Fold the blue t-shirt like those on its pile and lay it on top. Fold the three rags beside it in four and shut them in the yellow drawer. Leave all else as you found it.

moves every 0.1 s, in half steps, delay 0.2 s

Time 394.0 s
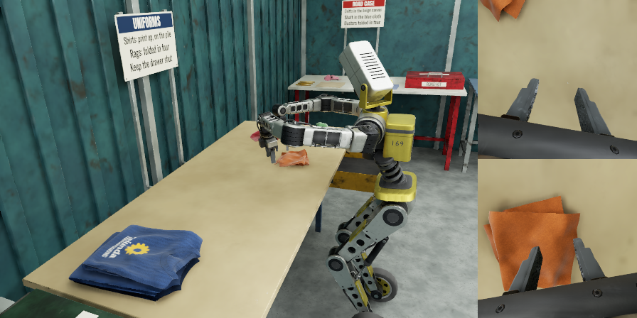C522 R547685726506600494400506503044e609632759 L528674672511597524524520405051e543617590

R487514487504472498500 L493506489502516502497
R487516487504472498500 L493504489502514504500
R487516489504470498500 L493504491502514504500e501498494
R487516489504470498500 L493504493500516504500
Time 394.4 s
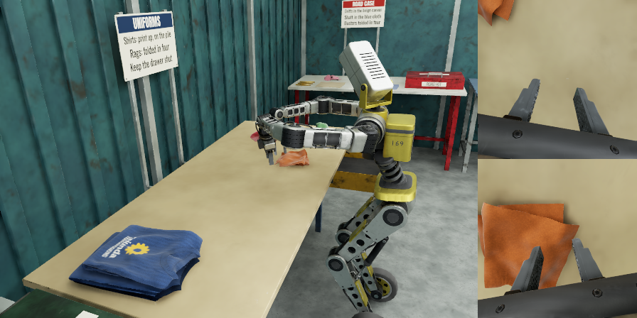C522 R544688724509600498402508481041e604633754 L526675670511597523512522403048e543618588

R487516487504472498497 L493504491500516504497
R485516487504472498500 L493504491502516504500
R487514489504472498500 L495504490502514504500
R491508495 L497504494500508502500
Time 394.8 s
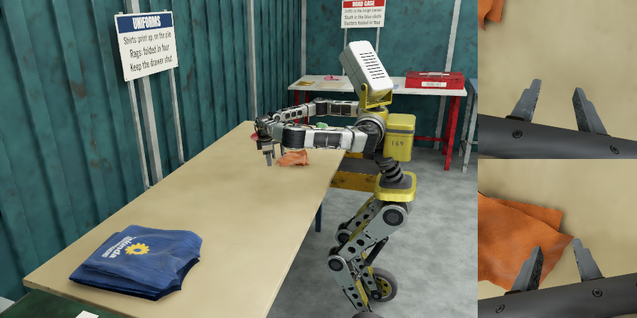C522 R541692721511599503409511460038e600634748 L525676668511597523500523403045e543619587

R498502498500494500500 L500502498
hold
hold
hold
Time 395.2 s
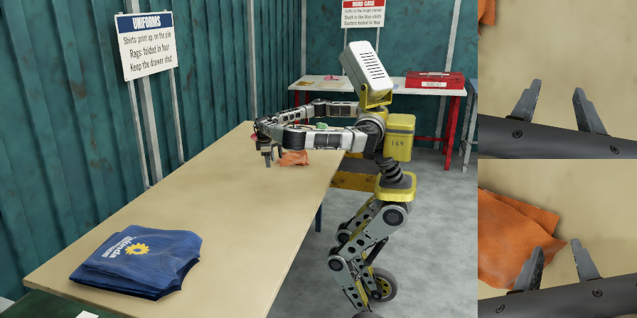C522 R539693720511599506414512451038e599635747 L524676667511597523495524403045e543619587

hold
R497522510500494502500
R494540519500488504500
R497532514
R498510504
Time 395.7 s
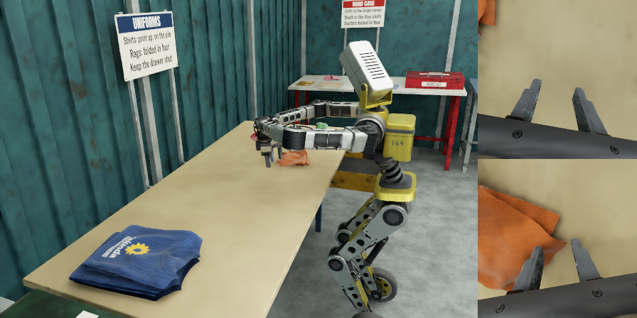C522 R539697722510599506416511447038e600637747 L524676667511597523495524403045e543619587

hold
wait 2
R500502500
R502506500
R502510500
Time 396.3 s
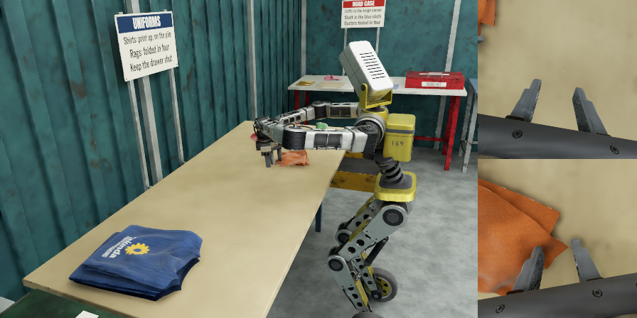C522 R539699723509599506416511446038e600637747 L524676667511597523495524403045e543619587

R500510500
R500510500
R502510500
R502512502
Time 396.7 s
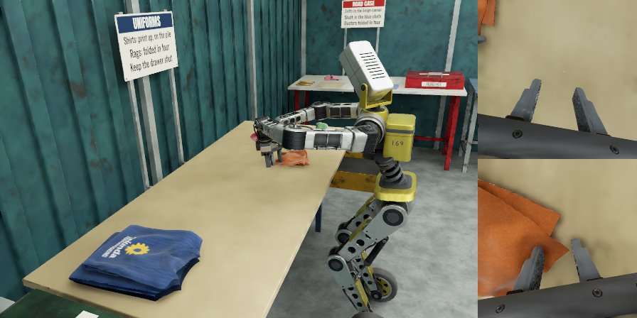C522 R539700723509599506416511446038e600638747 L524676667511597523495524403045e543619587

hold
hold
hold
hold
R502510502500500498497
